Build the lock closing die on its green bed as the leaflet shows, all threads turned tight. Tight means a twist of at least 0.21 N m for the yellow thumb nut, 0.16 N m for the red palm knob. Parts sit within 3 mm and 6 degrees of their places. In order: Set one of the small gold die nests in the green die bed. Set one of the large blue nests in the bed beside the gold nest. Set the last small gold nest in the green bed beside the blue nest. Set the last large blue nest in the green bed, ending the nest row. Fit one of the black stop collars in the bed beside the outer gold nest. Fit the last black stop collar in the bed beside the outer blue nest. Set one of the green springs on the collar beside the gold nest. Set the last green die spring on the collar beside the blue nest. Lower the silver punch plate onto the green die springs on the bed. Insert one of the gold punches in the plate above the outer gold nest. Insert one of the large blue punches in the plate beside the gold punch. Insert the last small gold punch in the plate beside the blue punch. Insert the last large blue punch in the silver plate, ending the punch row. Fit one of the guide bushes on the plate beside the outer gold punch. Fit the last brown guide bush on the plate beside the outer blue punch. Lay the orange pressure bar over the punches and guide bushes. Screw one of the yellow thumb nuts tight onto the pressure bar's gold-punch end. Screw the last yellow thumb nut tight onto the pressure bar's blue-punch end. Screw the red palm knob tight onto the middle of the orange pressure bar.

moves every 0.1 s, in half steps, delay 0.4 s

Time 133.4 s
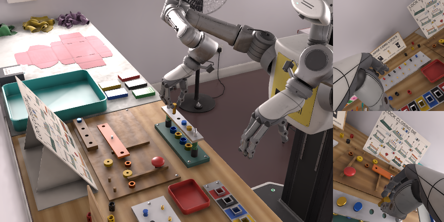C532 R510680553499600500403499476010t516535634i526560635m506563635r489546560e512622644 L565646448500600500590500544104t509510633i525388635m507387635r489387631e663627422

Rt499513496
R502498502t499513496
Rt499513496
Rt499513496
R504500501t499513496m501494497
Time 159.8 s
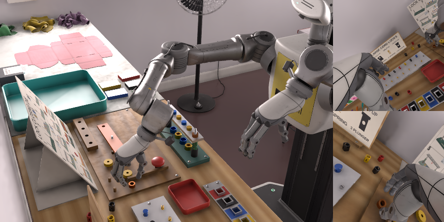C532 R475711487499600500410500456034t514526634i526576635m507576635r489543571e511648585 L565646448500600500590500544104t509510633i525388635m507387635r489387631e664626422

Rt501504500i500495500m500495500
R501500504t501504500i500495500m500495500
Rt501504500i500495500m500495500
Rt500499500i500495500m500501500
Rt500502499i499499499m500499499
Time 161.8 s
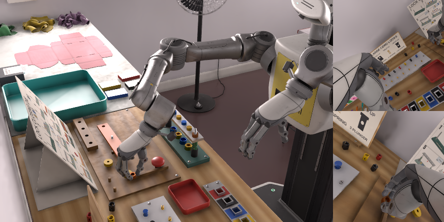C532 R477707493499600500410499456013t516535634i526563635m507566635r489545562e509646589 L565646448500600500590500544104t509510633i525388635m507387635r489387631e664626422

R536462601t500515495
R534462600t500515495
R534460600t500514496
R536462601t500514496
R536462599t500514496
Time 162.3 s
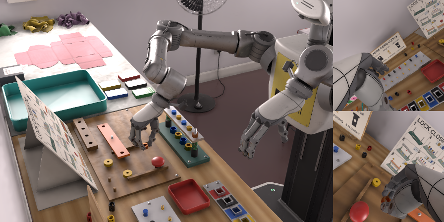C532 R486697519499600499410499456013t516536634i526563635m507566635r489547560e505637616 L565646448500600500590500544104t509510633i525388635m507387635r489387631e664627422

R534462598t500514496
R534462600t500514496
R534462598t500514496
R534464590t500514496
R528472579t500514495
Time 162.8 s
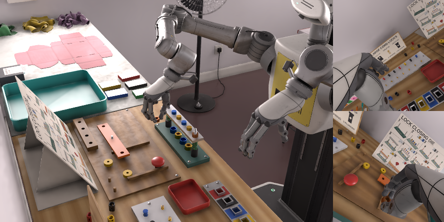C532 R494688543499600499410499456013t516536634i526563635m507566635r489547560e510630642 L565646448500600500590500544104t509510633i525388635m507387635r489387631e664627422

R520490557t500514495
R514508533t500514495
R505514515t499514496
R501512506t499514496
R502506502t499514496
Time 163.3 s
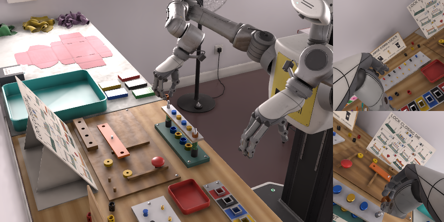C532 R503679567499600499410499456013t516536634i526563635m507566635r489547560e521624667 L565646448500600500590500544104t509510633i525388635m507387635r489387631e664627422

Rt499514496
Rt499514496
Rt499514496
Rt499514495i499495498
R504502501500500502500t499514495
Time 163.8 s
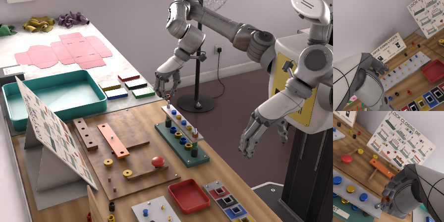C532 R504681572500600500410500456013t516536634i526563635m507566635r489547560e524625671 L565646448500600500590500544104t509510633i525388635m507387635r489387631e663627422

R506504501499500504500t499514495
R506506501t499513496m499491496
R504508501499500504500t499513496
R502510500t499513496
R502514500t499514496
R502520500t499514496
R502522500t499514496
